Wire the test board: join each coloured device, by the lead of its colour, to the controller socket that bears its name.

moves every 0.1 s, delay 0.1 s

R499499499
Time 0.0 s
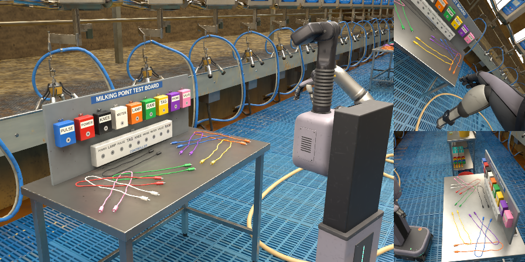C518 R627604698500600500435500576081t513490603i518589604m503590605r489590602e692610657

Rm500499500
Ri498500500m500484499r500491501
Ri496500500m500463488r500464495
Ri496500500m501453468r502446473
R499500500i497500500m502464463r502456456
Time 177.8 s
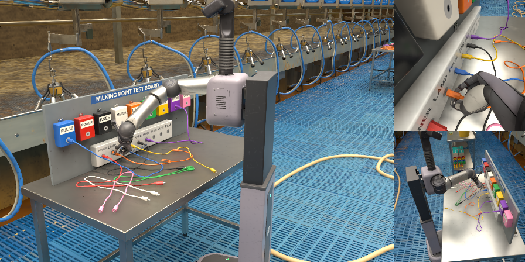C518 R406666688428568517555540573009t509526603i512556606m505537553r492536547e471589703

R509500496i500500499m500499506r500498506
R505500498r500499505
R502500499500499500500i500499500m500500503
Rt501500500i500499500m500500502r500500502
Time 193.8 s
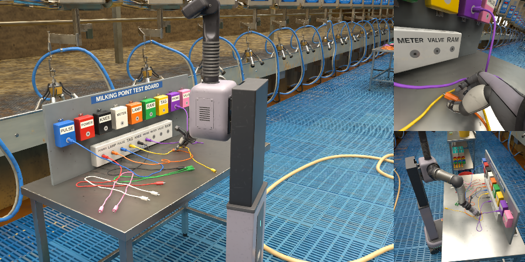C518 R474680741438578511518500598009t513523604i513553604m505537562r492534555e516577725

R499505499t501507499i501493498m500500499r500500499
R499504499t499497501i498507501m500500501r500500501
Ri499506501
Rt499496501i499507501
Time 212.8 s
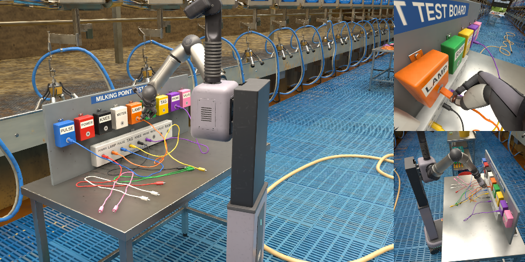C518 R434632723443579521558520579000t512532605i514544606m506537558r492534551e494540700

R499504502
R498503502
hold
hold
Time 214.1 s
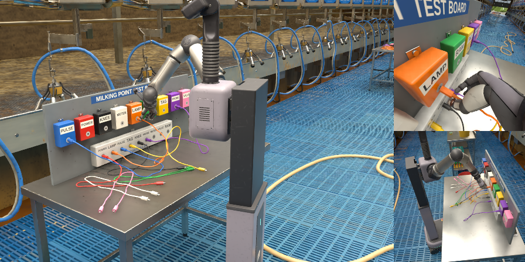C518 R434633723442579521557521579011t512523605i513556604m506537562r492534555e495540700

hold
Rm499500501
hold
Ri500499500
Rt500505500i500496500
R501500498
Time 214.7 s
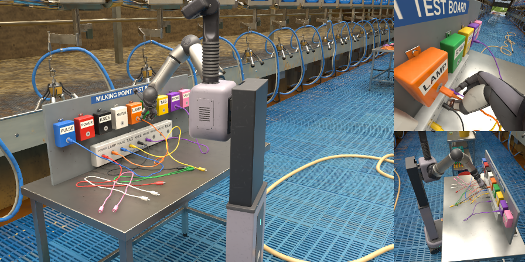C518 R434633723442579521557521579010t513523605i513556605m505536562r492534555e495540700

Rt500505500i500495500
Rt500505500i500495500
R501500499t500505500i501495500
Rt500505500i501495500
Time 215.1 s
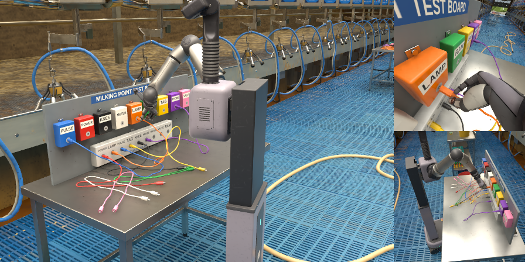C518 R434633723442579521557521579001t513530605i513550605m505536563r492534555e495540700

R500500499t500505500
Rt500504498i500496498m500500499
Rt500510497i501490497m501500497r500500497
Rt501510497
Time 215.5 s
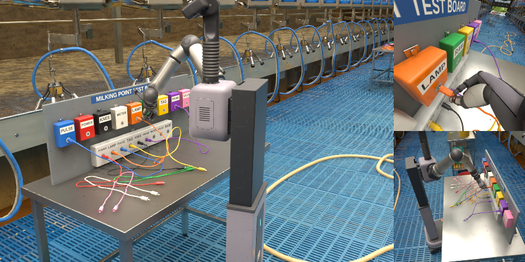C518 R434634723442579521557521579000t513532605i513548606m505537562r492534555e494540700

Rm500500497
R499499499t501509497m500500497r500500498
Rr500500498
Rt501507498i501493498m500500497r500500498
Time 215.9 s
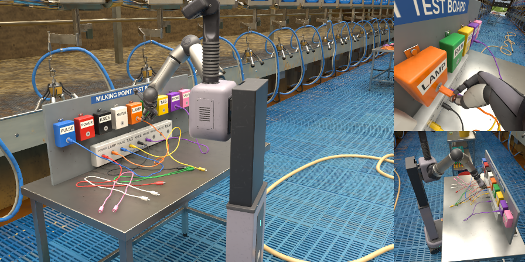C518 R434634723442579521557521579000t512532605i513548606m505537557r492534551e494540700

Rt501506498r500501498
Rt501507498m500500499
Rt501510497i502490497
R499499500t502516494i503484494
R498498500t503522491i504478490m500501499r500500499
R497497501m500500498r500501498
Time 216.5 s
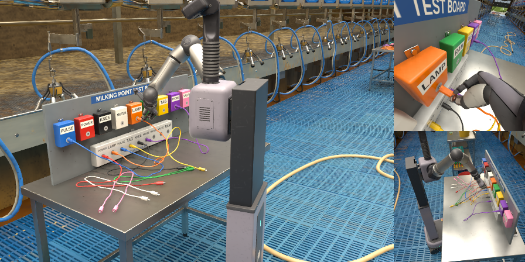C518 R434633723442579521557521579000t512533605i514547606m505537556r492535550e495540700

R495497501
R493497502t503521491m500500498
R490497502i504478490r499500499
R488497502
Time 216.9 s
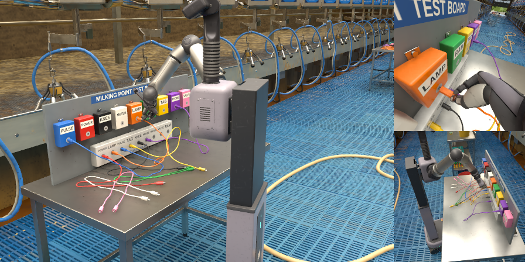C518 R434633723443579521558521579000t511534605i513547606m505537554r492536548e494540700

R486497503
R485498504
R485500504
hold
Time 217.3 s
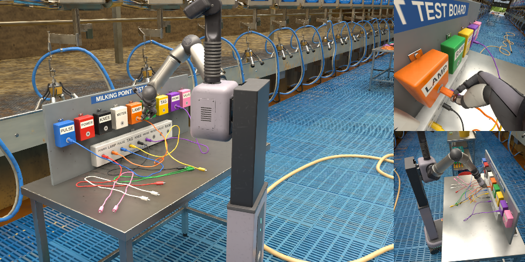C518 R433632723443579521558520579000t511534604i513548606m505537553r491536547e493540700

R490501502
R496501501
R501503500
R502503499
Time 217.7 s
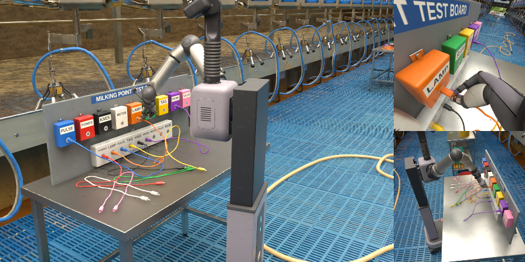C518 R433632723442579521558520579000t512534604i513548606m505537553r491536547e494540700

Rt503517493i504480492
Rt503519492i504480491
Rt502520491i504479490
Rt502521491i504478490
hold
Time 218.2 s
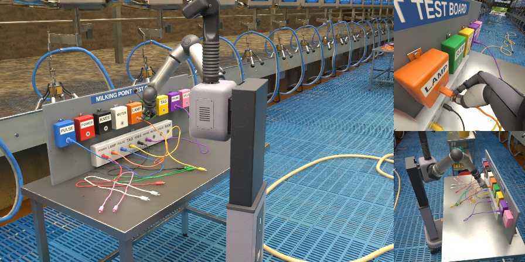C518 R433633723442579521557521579000t512534605i514547606m505537553r491536547e494540700

hold
R500500499t502518492i503481491
Rt501504497i501495497m500500502r501499503
Rt500485500i499513500m500499506r501498506
R502499497500501500500t500478500i499520500m500499505r500499506
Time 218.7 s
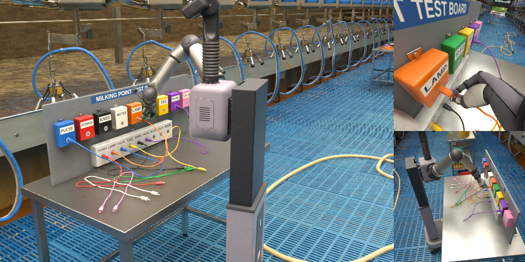C518 R433633723442579521557521579000t513533604i514548606m505537554r491535549e495540700

R508494493500504500500t499476500i498522500m500500503r500499505
R515490488501508499500t500487500i499512499m500500502r500500503
R523492481501517499500i500503499m500500504
R528497477501526498500r500500501
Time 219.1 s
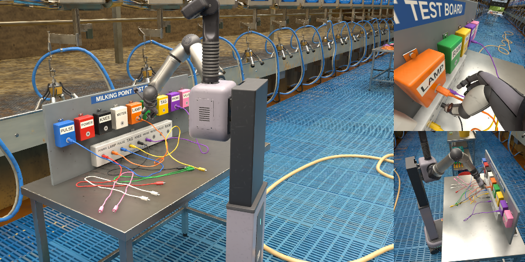C518 R438631720445579527565520573030t513510605i513568605m505536560r492534555e495537698

R530505474501533498500t500501500
R530510475502538497500
R528513476501540497500
R526515478501541497500
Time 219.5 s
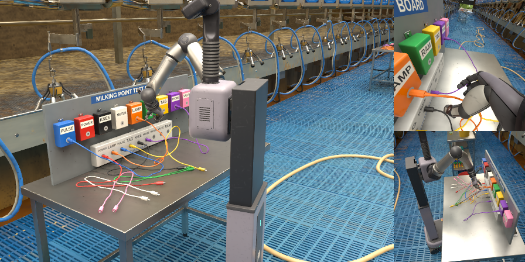C518 R448633713461579546588517544029t513511605i513568605m505536562r492534555e487539694

R525516479500541497500
R525517480500540497500
R524517480499540497500
R524518481499540497500
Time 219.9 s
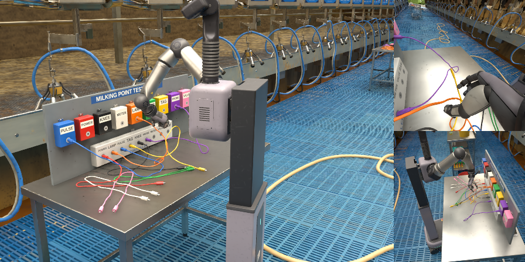C518 R459640705495580559599514490028t513511605i513568605m505536562r492534555e481546694

R524518482499541497500
R525518482499541497500
R525518483498540498500
R525518483498540498500
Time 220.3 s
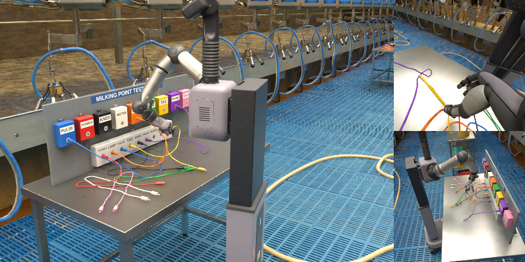C518 R468646700524581554585510448028t513511605i513568605m505536562r492534555e480553700

R525518483498540499500
R526518484498540499500
R526518484497540499500e530518531
R527519484497540499500e541522536
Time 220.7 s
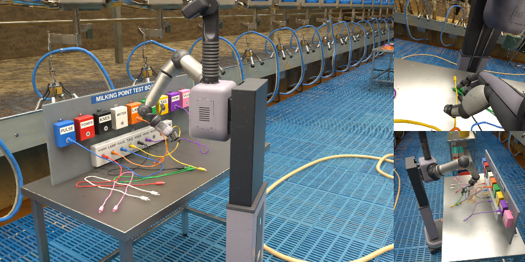C518 R478652693548581534549508413028t513511605i513568605m505536562r492534555e487558709

R527519484497541500500e552527538
R527520484497540500500e556526533
R528521484497540500500e565529529
R528522484497539501500e569529522
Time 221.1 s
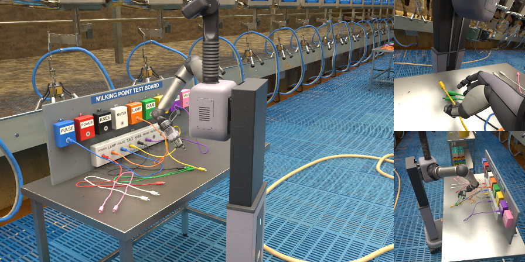C518 R489661686558582499494503400028t513511605i513568605m505536562r492534555e506568721

R527523485497537501500e564526514
R524524486498532501500e555521507
R518523489499523501500
R511520492499515501500
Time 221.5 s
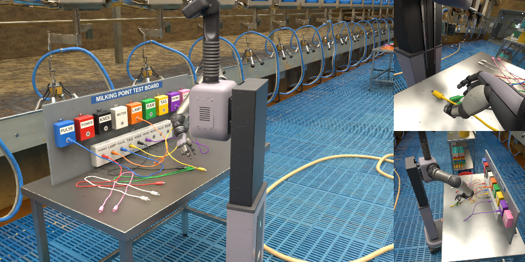C518 R497668681552582476457501410028t513511605i513568605m505536562r492534555e526576725

R506513496
R502506498500503500500
hold
hold
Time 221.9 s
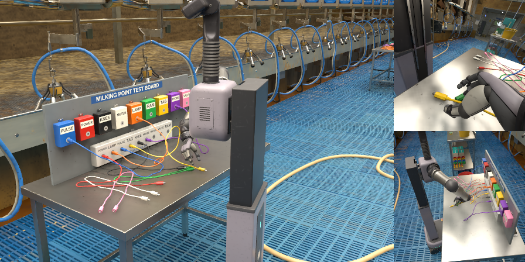C518 R499673680549582470449500414028t513511605i513568605m505536562r492534555e529579725

hold
R504506496500497500500t500505500i500495500
R509512493500495500500
R513517490500493500500t500505500
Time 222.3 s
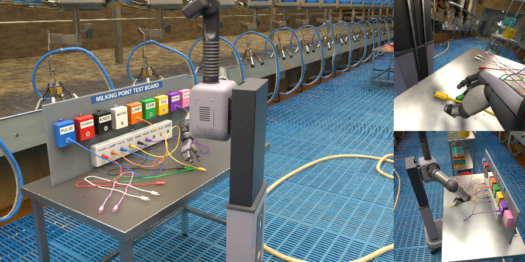C518 R501676678550582472452500412023t513515605i513564605m505536562r492534555e528580725

R514518489500493500500t500504500i500496500
R512515490500493500500t500504500i500496500
R509511492500495500500t500504500i500496500
R504506495t500505500i500496500
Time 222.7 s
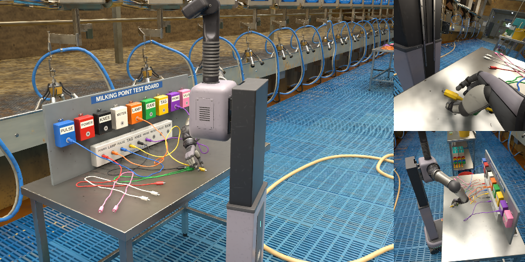C518 R505681675552582476459500409016t513519605i513559605m505536562r492534555e523583725

R502503497t500505500i500496500
Rt499505500i500496500
Rt499505499i500496500
Rt498506499i500496500
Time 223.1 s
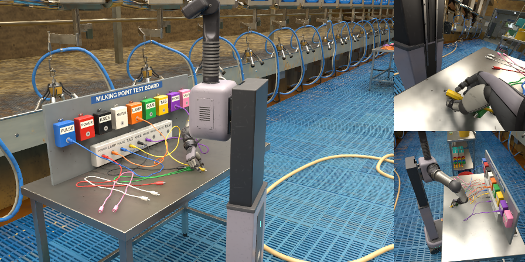C518 R506681675553582476459500409010t514523605i513555605m505536562r492534555e522583725

Ri500496500
Ri500496500
R500500500t499503500i500496500
R500497500t499503500i500495500
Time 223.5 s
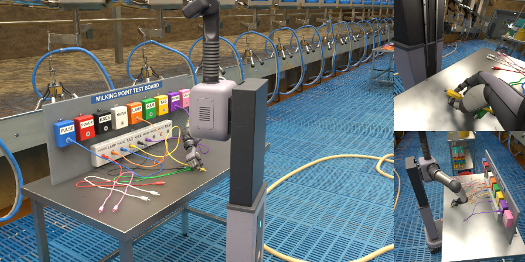C518 R506681675552582476459499409006t514526604i513553606m505536562r492534555e523583725

R500493500t499502500i500496500
R500486499t500507498i501491497m500500499r500500499
R500480499t501514495i502486494m500500497r500500497
R500477499t501511496i502490496
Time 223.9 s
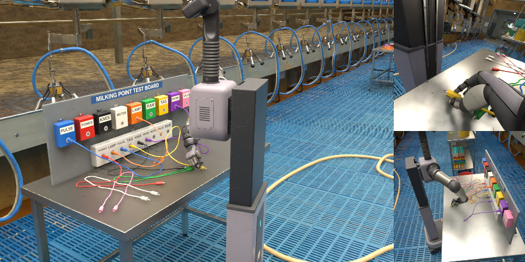C518 R506676675552582476459500409003t513527604i513550605m506537561r492534554e526581725

R500478499t501513496i502489496m500500497
R500485499m500500497r500500498
Rr500500498
hold
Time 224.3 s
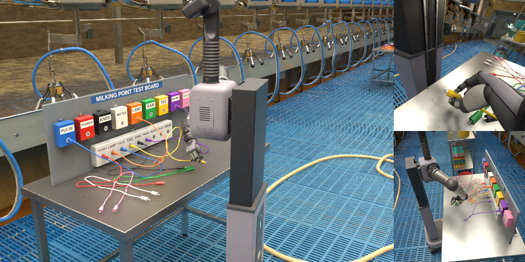C518 R506671675552582476459500409003t513528604i513550605m506537558r492534551e528577725

Rm500500497r500500498
hold
R500499501500499500500
R505499509500496500500t502512496m500500498r500501498
R512500520501493500500
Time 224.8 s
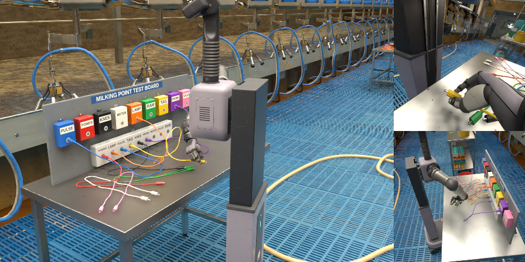C518 R506671676553582477460499408003t513528604i513550605m506537555r492534549e528576725

R522501535501488500500
R530501547500484500500m500501499r500501499
R536501556500481500500t502513496i502487496
R539501560500480500500t502516495i503485495r500501499
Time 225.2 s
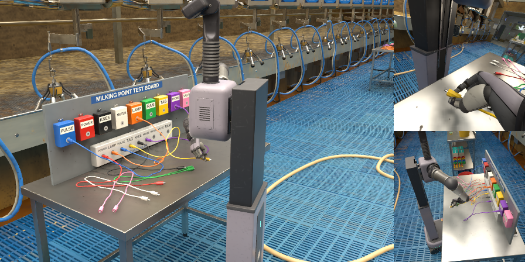C518 R514672689555582485474500403003t513528604i513550605m506537553r492535548e529573724

R540501562501479499500t502518493i503482493
R541501562501478499500t502520492i503480491
R541501563501478499500t503522491i503477489
R541501563500478500500t503524490i504475488
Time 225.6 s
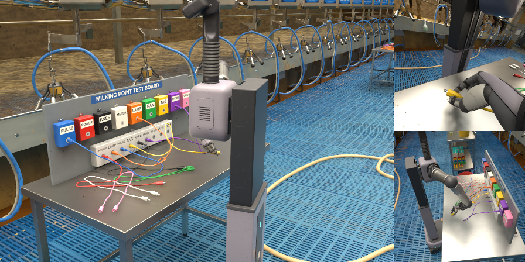C518 R529672712557582500500500400003t513529604i513550605m506538553r492536547e529571724

R542503562500478500500t503524489
R544506559500479500500
R544512551501483499500
R543517541501488499500
